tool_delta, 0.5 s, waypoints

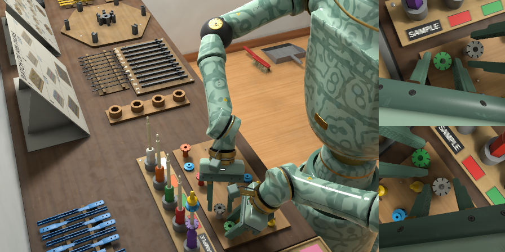R 80 902 709, -3 86 -50, -100 0 5, 39. L 105 902 647, -49 87 8, 16 -1 99, 39. Base. Camera 1706, 0 66 75, 100 0 0

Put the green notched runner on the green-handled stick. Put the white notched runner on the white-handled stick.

R503500496500500500461 L499500500500501500461 B500500500
